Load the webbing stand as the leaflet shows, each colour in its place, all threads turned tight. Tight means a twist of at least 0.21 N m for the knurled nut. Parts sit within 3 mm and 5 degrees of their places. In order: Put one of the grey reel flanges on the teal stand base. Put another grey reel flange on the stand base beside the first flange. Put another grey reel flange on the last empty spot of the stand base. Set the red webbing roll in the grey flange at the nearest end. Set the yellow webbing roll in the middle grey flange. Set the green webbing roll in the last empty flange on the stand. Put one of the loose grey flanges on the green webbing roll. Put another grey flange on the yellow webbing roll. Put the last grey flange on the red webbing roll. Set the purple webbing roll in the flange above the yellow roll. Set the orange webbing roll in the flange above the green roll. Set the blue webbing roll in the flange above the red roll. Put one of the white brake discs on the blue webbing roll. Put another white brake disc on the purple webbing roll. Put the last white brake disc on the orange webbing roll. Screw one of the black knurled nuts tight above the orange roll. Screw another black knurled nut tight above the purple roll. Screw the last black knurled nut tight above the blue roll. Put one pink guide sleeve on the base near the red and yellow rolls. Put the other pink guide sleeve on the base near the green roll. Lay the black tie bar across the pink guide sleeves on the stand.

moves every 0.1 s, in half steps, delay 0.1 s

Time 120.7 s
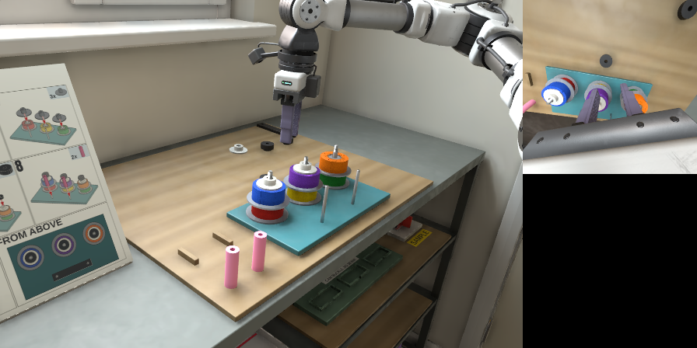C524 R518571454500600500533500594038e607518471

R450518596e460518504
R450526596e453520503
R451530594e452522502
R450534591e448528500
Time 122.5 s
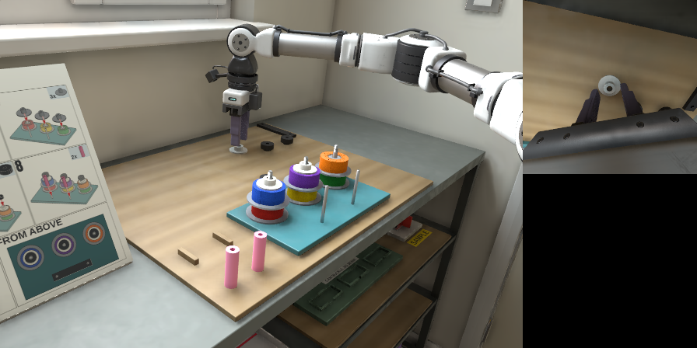C524 R495592499500600500533500594038e580533470

R500516500
R500518500500500500474
R500514500
R500508500
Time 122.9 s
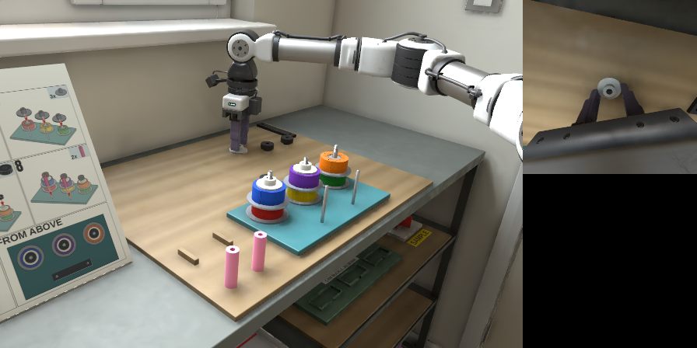C524 R495596499500600500533500594038e580535470

hold
hold
hold
hold
R508486493
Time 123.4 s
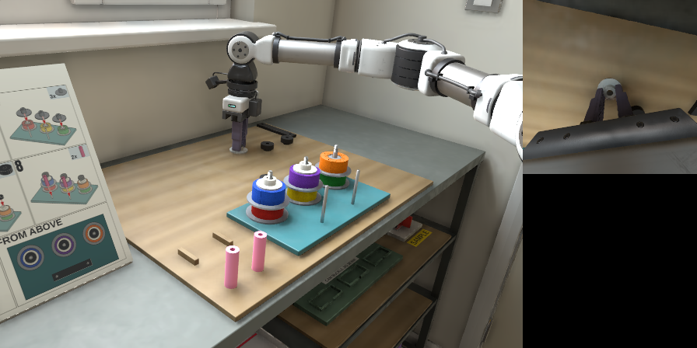C524 R495596499500600500533500594020e580535471

R518472482
R538462466e547472509
R556460450e570466509
R567456445e575468508
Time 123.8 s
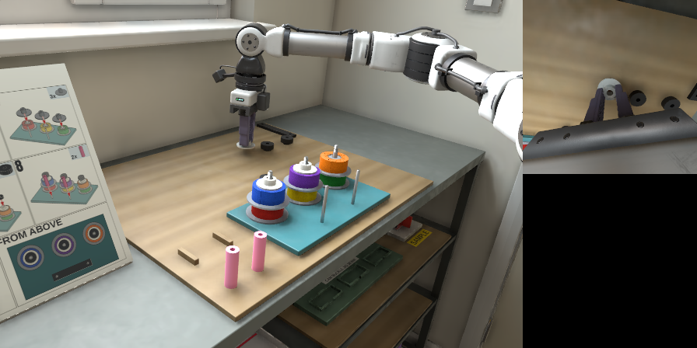C524 R501590493500600501533499594020e586532472

R569456441e575470503
R570458440e572474500
R570460440e574476496
R570460440e572476492
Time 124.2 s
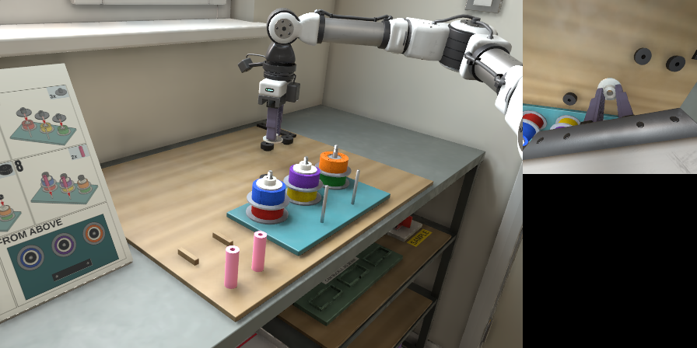C524 R516581480500600501533499594020e603525473

R571462438e569476489
R571464438e568478486
R571466438e567482483
R570472440e567484481
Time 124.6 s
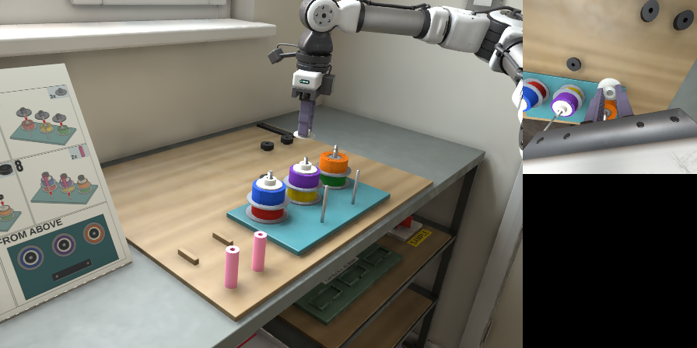C524 R531573467499600501533499594020e619520470

R566480444e559492481
R546494459e543498487
R528510476e526506493
R512512490e513504498
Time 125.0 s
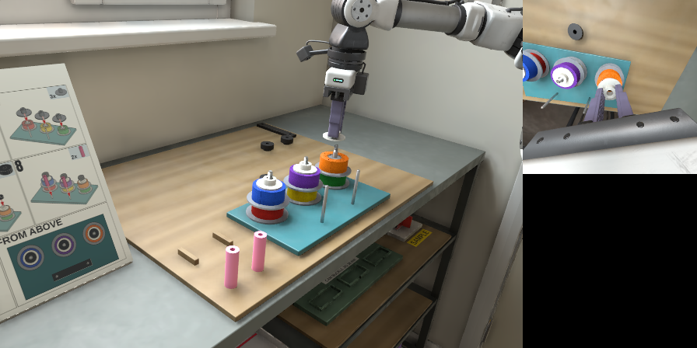C524 R543570457500600501533499594020e632518467

R504506497
hold
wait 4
R500506500
R500510500
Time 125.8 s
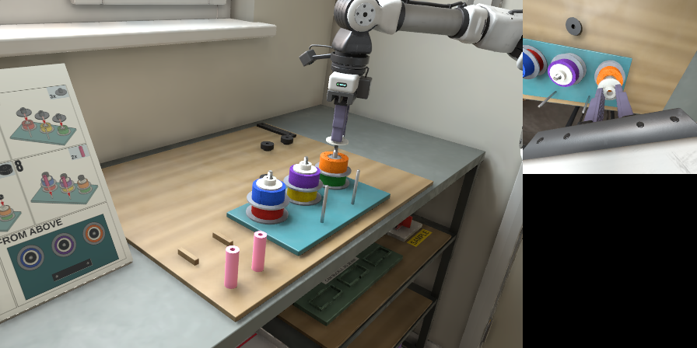C524 R544571456500600500533500594020e633519466

R500516500
R500522500
R500526500
R500524500
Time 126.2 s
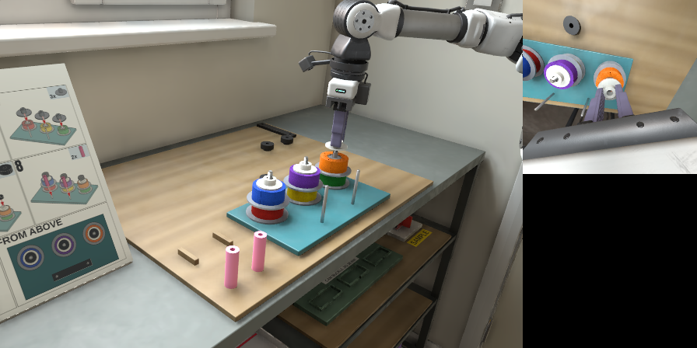C524 R544574456500600500533500594020e633520467

R500514500
R500504500
hold
hold
R500502500
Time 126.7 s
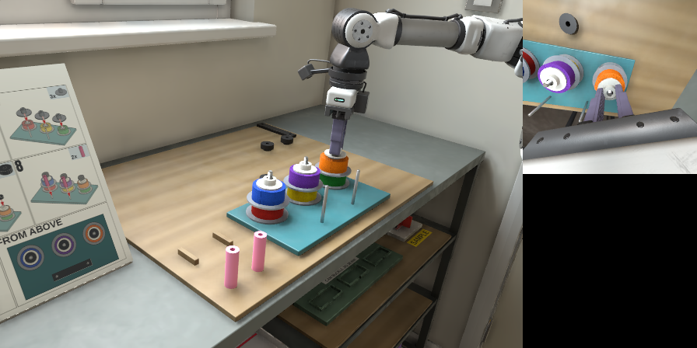C524 R544578456500600500533500594020e633522467

R500506500
R500508500
R500506500500500500518
R500504500
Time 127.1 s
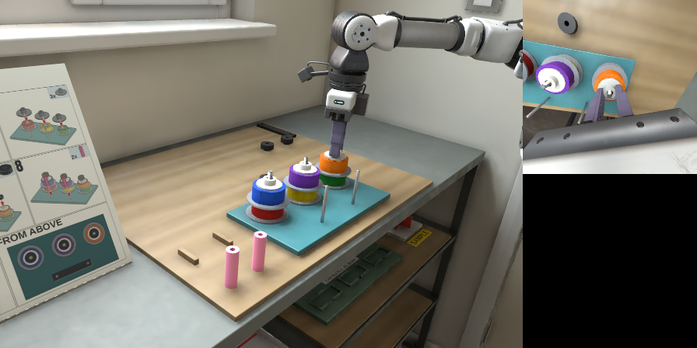C524 R544579456500600500533500594020e633523467

hold
R500502500
hold
hold
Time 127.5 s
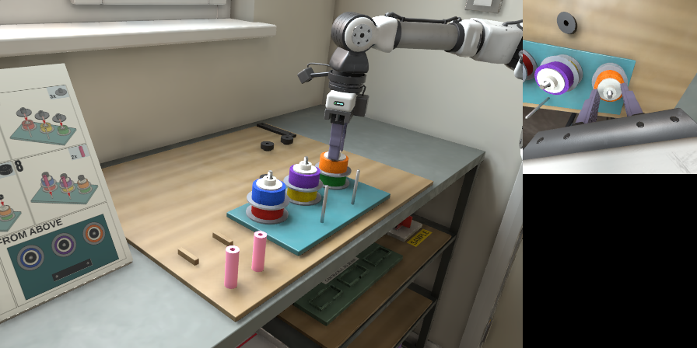C524 R544580456500600500533500594038e633523467

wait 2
R499480502500498500510
R496460507500492500500e499480497
R489452535500472500500e491484500
R480456564500450500500e481498506
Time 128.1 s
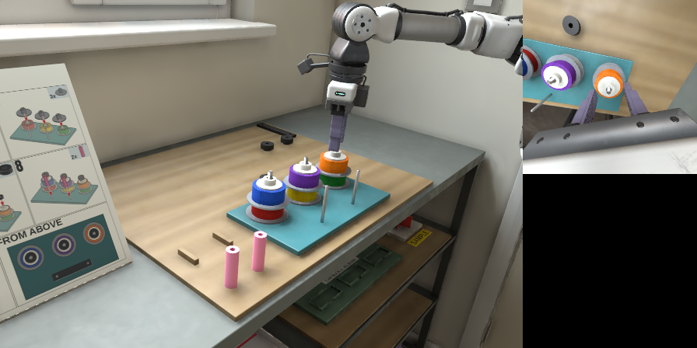C524 R543574457500600500528500596048e633521467

R472478584500434500500e476516512
R469500594500426500500e468524515
R469516597500424500500e463526514
R469522597502424501500e459526514
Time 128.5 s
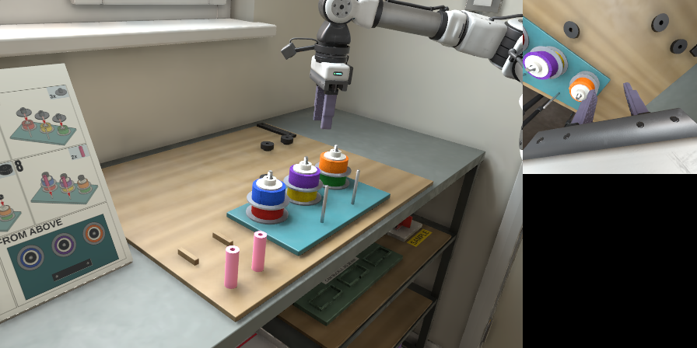C524 R537570476500600499478500598048e627523469

R470530595502426501500e457526513
R470536595503426499500
R470542592503426499500
R470544591502430501500
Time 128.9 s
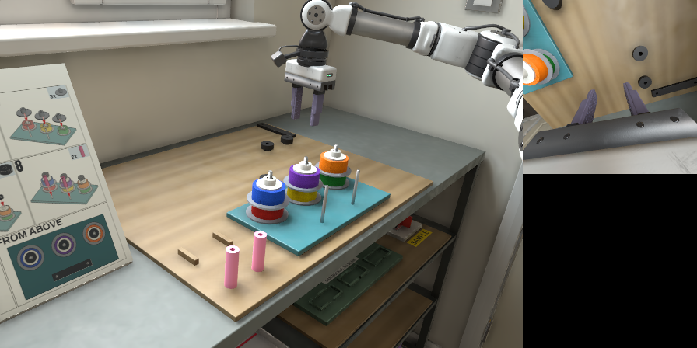C524 R531577497500600499430501571048e618529472

R473548585502434501500e449524507
R476552576502440501500e450520505
R482548552502458501500e465518502
R491540527502478501500
